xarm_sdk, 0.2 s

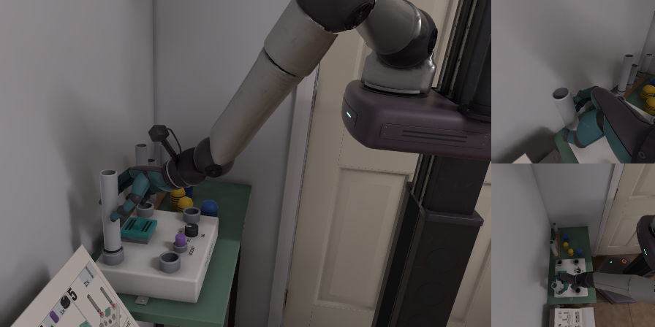R 600 195 182, 58 44 -68, 61 -79 1, 43, tips 15 18 124, 24 75 125, 6 76 125, -10 40 66, -21 39 59. Base. Camera 295 868 584, 7 -92 -38, -99 -10 8
arm.set_servo_cartesian([599.9, 194.7, 182.2, 179.3, -46.9, 38.0])
arm.set_gripper_position(376)
arm.move_thumb(15.1, 17.9, 124.0)
arm.move_index(23.8, 75.1, 124.8)
arm.move_middle(6.2, 75.6, 125.2)
arm.move_ring(-9.6, 40.1, 66.2)
arm.move_little(-21.5, 39.0, 58.9)
base.move(0.0, 0.0, 0.0)

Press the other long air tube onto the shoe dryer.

arm.set_servo_cartesian([580.7, 180.2, 193.3, 179.3, -46.9, 38.0])
arm.set_gripper_position(429)
arm.move_thumb(15.1, 15.1, 124.0)
arm.move_index(23.8, 78.4, 124.8)
arm.move_middle(6.2, 79.1, 125.1)
arm.move_ring(-9.7, 40.2, 66.3)
arm.move_little(-21.5, 39.1, 59.9)
base.move(0.1, 0.2, 0.0)
